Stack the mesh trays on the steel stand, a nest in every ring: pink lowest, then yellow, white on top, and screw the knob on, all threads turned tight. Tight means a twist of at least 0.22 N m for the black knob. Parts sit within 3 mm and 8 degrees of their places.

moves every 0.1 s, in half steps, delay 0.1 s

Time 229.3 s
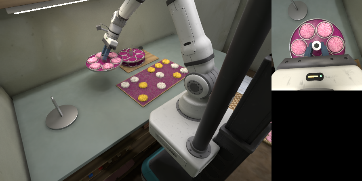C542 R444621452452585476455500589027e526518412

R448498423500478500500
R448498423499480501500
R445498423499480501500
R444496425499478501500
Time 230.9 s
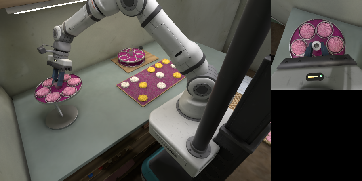C542 R397621393474585454413500549027e495531395

R464502459499488501500
R477500471
R488498484500496500500
R494498492
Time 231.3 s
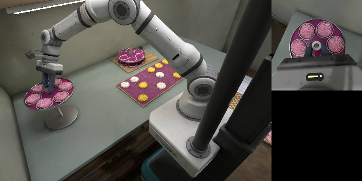C542 R391622385477585452409500542027e488537393

hold
hold
hold
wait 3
R500504503
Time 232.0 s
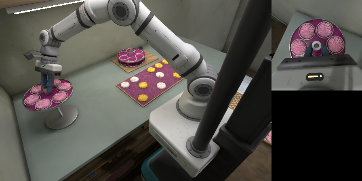C542 R390622384478585452409500542027e488538392

R499514504500498500500
R499526507500496500500
R499534507499494501500
R499542504499494501500
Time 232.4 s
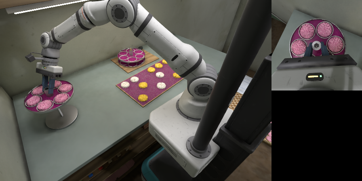C542 R390625385479585451408500540027e486539393

R499550501500494500500
R500558500500496500500
R501558499
R501560501
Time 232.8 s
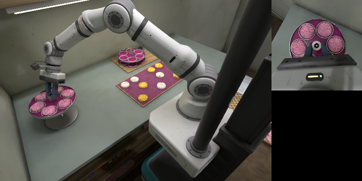C542 R390636385480584450407500537027e483544394

R500558500
R500560500
R500558500
R500560500
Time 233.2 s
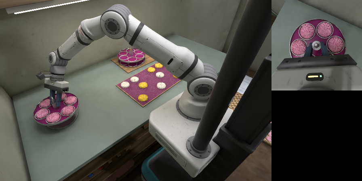C542 R390649385480584450407500537027e479550395

R500558500
R500550500
R500540500
R500528500
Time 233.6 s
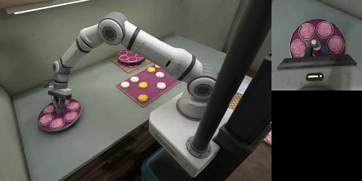C542 R390660385480584450407500537027e476556396

R500518500
R500508500
hold
hold
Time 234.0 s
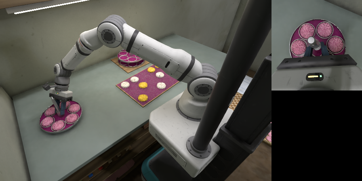C542 R390663385480584450407500537027e474559396

R500504500501500501517
hold
hold
hold
hold
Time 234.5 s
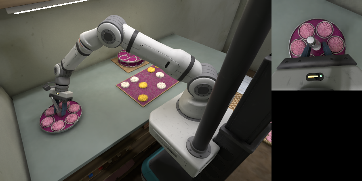C542 R389664385480585450407500537044e474559396

hold
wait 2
R505492510
R510480522
R519462544
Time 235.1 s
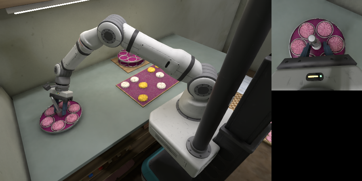C542 R390663386480585451407500537044e474558396

R530450559500498500528
R548446569500490500500
R569452563503480500500
R591472545504472498500
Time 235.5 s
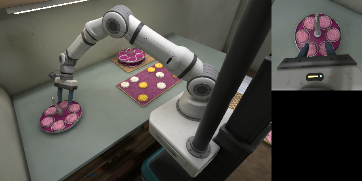C542 R397653398482585450406499533061e480552402

R606490526504470498500
R614502515504468498500
R617506512504468498500
R618506510504468498500
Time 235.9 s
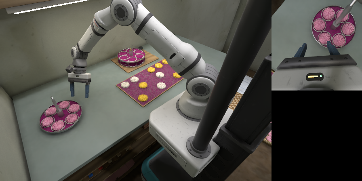C542 R418651404492586450401499513072e488542405

R617508512504468498500
R617508512504468498500
R617508512504468498500
R617506512504468498500
